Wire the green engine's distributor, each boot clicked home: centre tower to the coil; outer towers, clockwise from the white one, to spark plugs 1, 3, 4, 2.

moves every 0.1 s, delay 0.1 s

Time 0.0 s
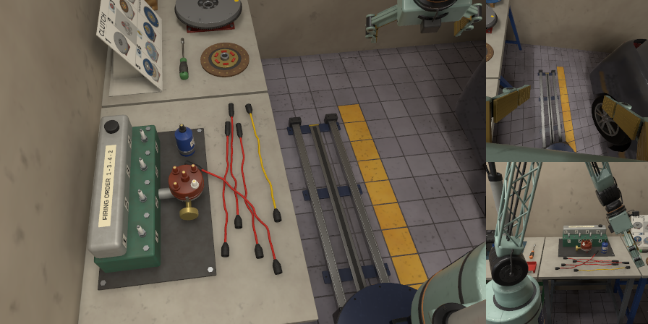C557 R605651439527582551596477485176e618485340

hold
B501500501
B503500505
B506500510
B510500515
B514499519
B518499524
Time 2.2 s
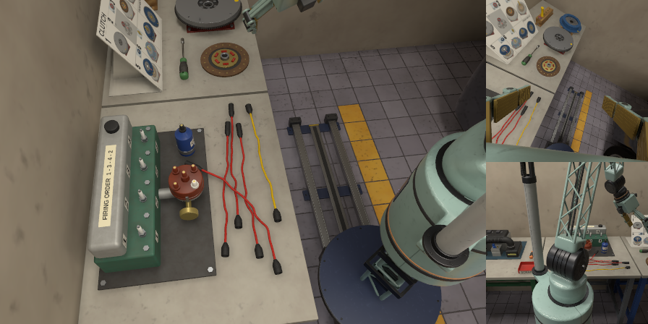C557 R522651460497582558589476538176e585485384

B561455576
B559450577
B557445578
B555442579
B552440579
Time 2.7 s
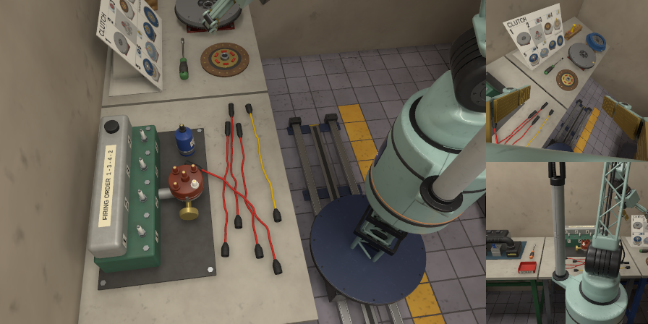C557 R493651464481582555576476561176e575485407

B548438578
B543436577
B538435576
B534434575
B529435574
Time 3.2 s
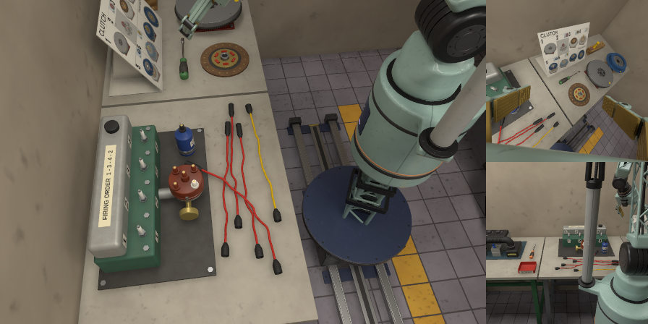C557 R476651463468582548558476578176e568485430

B524437572
B520439570
B516442567
B513445564
B509449561
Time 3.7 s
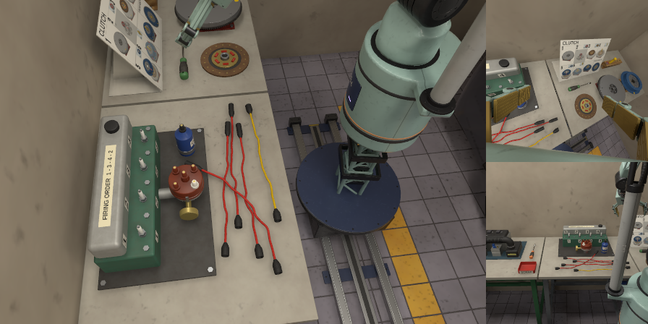C557 R468651457456582538534476591176e567485449

B505452558
B503456555
B502460551
B500465547
B499469543
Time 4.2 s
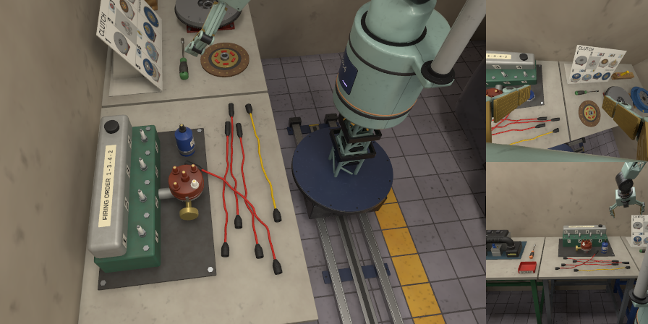C557 R470651449449582527514477596176e569485462

B498473538
B498477533
B498480529
B497484525
B497487520
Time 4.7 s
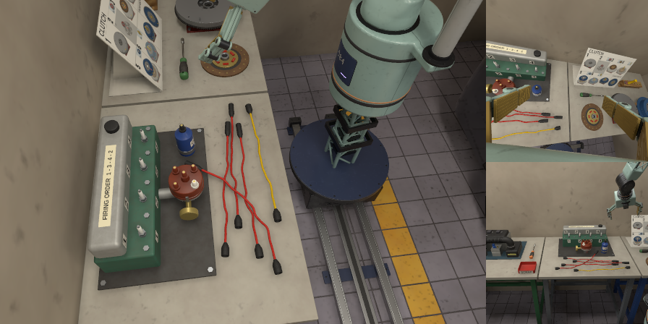C557 R476651443446582520501477597176e572485469

B499491515
B499494510
B499497505
hold
hold
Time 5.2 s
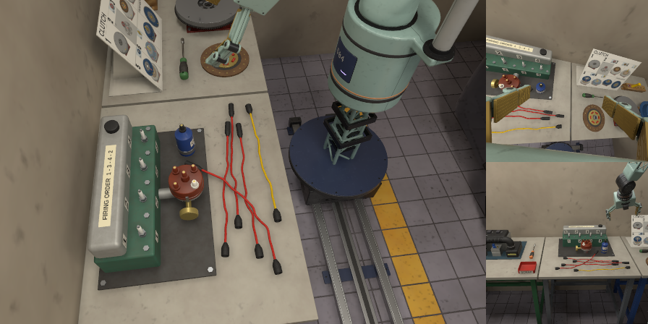C557 R479651440445582517496477597176e573485472

hold
hold
hold
hold
R504510490498501499460
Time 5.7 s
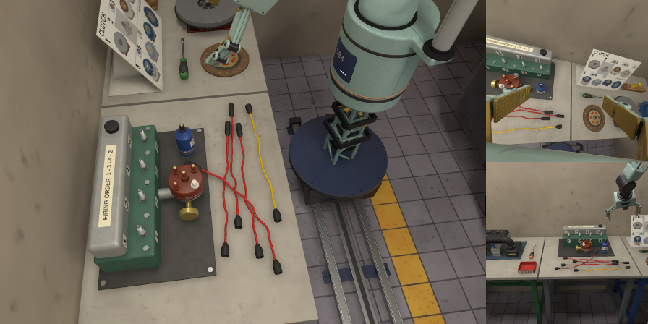C557 R479651440445582517496477597176e573485472

R508522478495502497460
R513534465488505494460
R516540459482509491460
R518544455475513487460
R518544454472516485460
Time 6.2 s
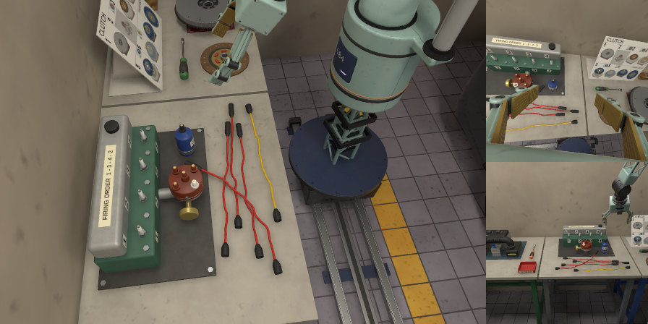C557 R483663428452587509503491600139e567488463

R516537462473517485460
R514531468477515486460
R512528472479514487460
R509524476482512488460
R508519483486510490465
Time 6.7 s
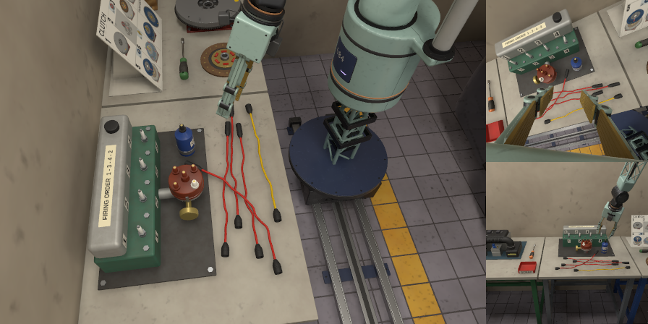C557 R491682409472595484534526591067e553495457

R507514487489508491500
R507513488491507492500
R505513488491507492500
R505513488491507492500
R505512489491507493500
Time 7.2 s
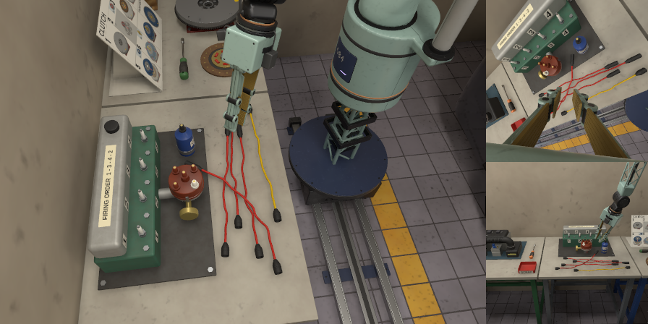C557 R494689401482594470552535578032e544501454

R506515485490509491500
R511524475486515485500
R514534466482520479500
R517538465481521477500
R519536467482519478500
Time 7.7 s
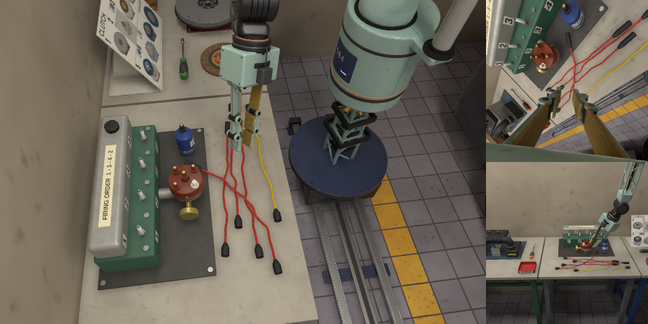C557 R499700390494589454576534556032e530512447

R520536469484518478500
R523537470486516479500
R526538472488514479500
R529539474490510483500
R530538477493507487500
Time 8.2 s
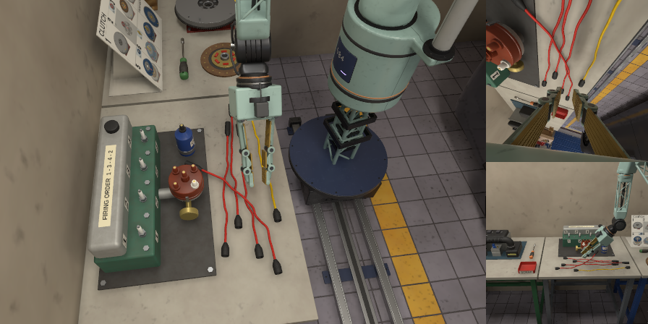C557 R510719374507575434597511522032e509538432

R526532483
R519522489498501497500
R512513495
R507507498
R504503499
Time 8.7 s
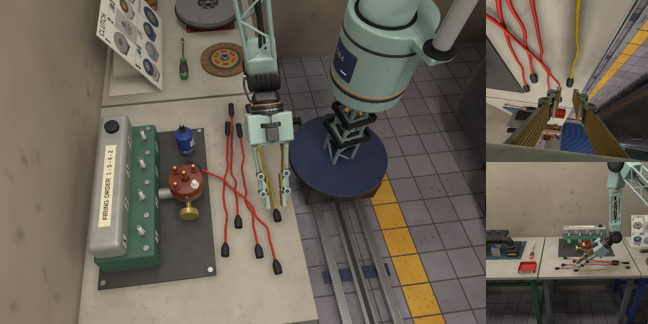C557 R521733366511570429599500515032e503557418

hold
hold
hold
R501507497
R502513495
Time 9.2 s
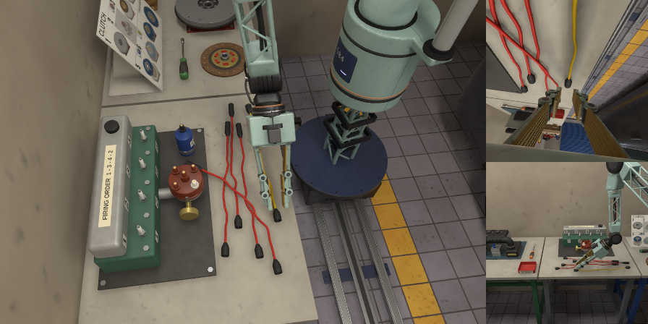C557 R523734366511570429599500515032e503558418

R502516494
R501513495
R500511496
R500510496
R500508497
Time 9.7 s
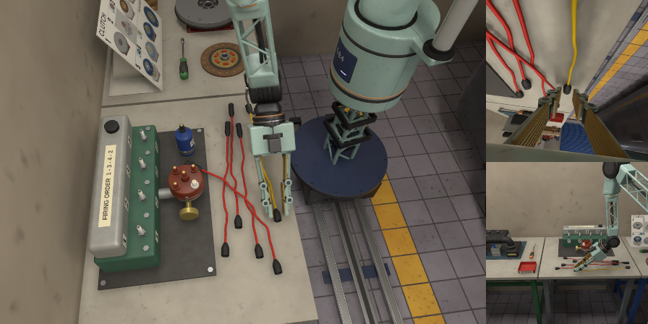C557 R523741363511570429599499515032e502565413

R500505498
R500503499
hold
hold
R501500500500500500468
hold
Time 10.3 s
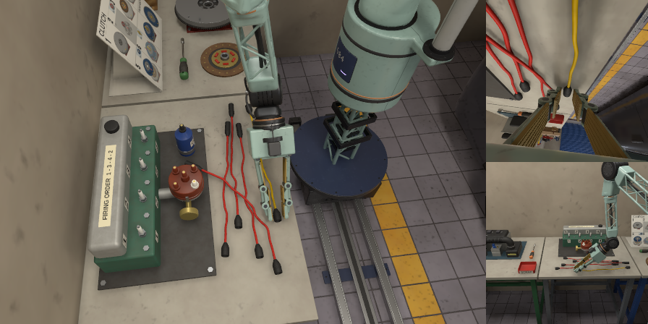C557 R523743363511570429599500515032e501567412

hold
hold
hold
hold
hold
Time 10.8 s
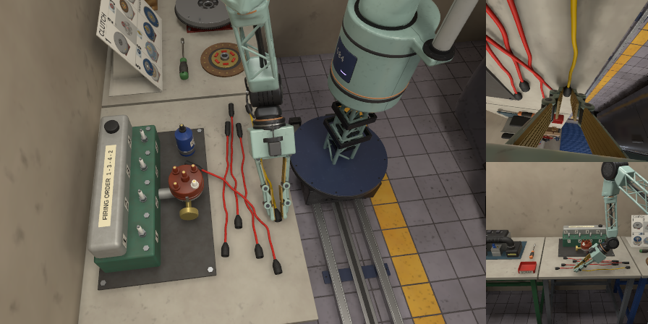C557 R523743363511570429599500515021e502567412

hold
R490489502502498503500
R480479504505496506500
R473473506510492510500
R471475506515488515500
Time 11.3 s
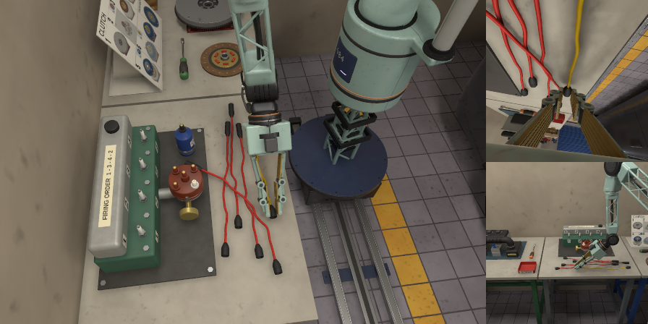C557 R518738364510573432598504519021e503561415

R469476506520485519500
R468476507524484522500
R469478506527484523500
R469479506528484523500
R470479505527486523500
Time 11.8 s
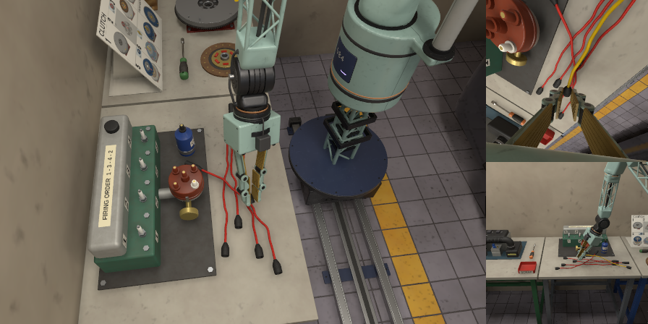C557 R503727367498593463583522551021e522535420

R471480504526488522500
R471479502527489522500
R470479504529489521500
R467478504530490523500
R466478505530492524500
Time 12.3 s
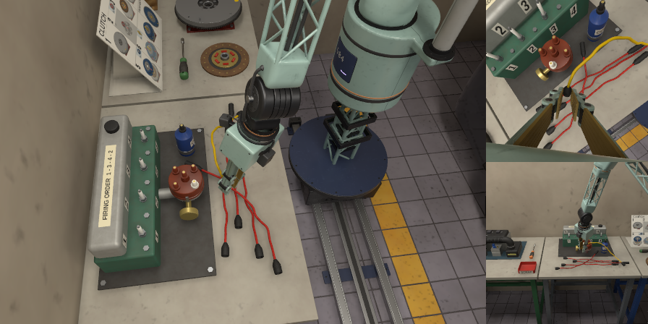C557 R490718371473596498563519575021e541529411

R463477505529493524500
R462478506526496521500
R462482507520498517500
R468487506512499511500
R475494506
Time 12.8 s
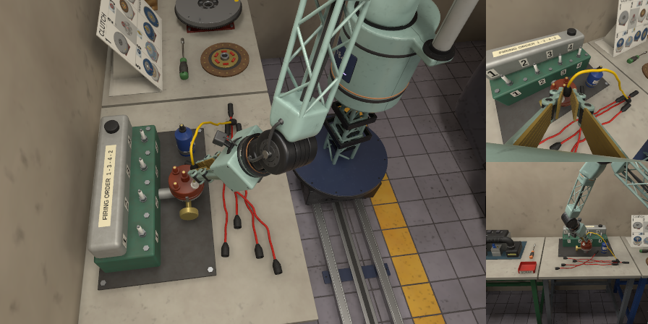C557 R469707374442574534551501586021e547540396

R483503504
R490509502
R496507500
hold
hold
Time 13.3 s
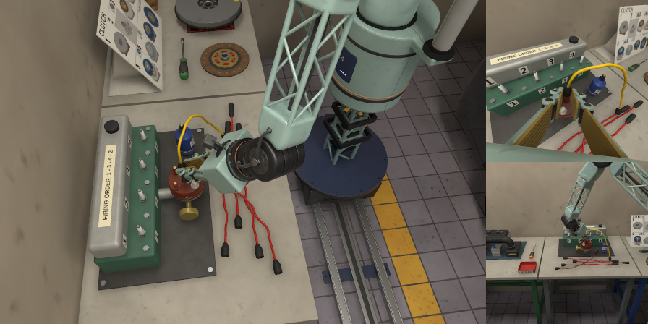C557 R463708375440571535551500586021e543544394

hold
hold
hold
R500504500
R500508500501500499500
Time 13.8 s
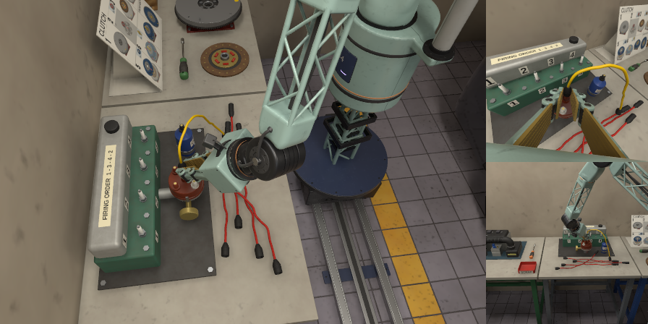C557 R463708375439571535550500586021e543544394

R500509500
R500508500
R500507500
R500508500
R500508500
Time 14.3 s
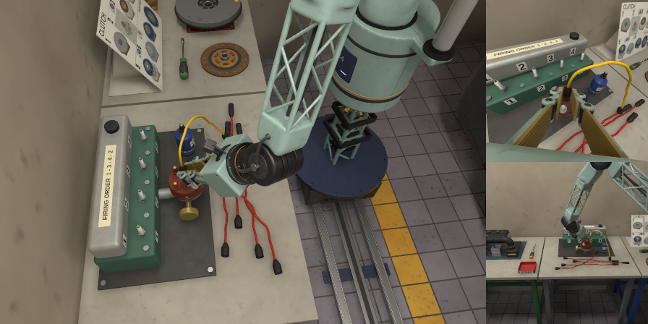C557 R463712375440572536551499586021e542547393

R500509500
R500512500
R500514500
R500517500
R500516500
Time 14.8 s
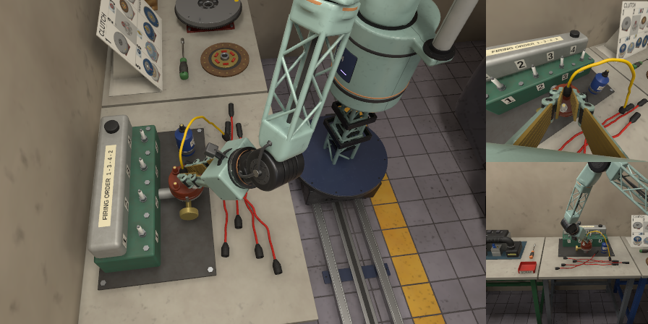C557 R463715375439570536551499586021e542550391

hold
hold
R500510501498500496500
R500505501
R500501501
